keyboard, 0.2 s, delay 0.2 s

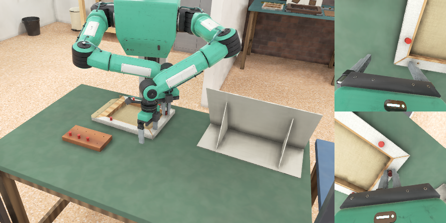R 16 743 1164, 0 100 1, 94 -1 34, 12. L -58 746 993, -1 100 -6, 43 6 90, 110. Base. Camera 784, 2 54 84, 100 -3 0

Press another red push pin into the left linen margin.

R> f5 x12
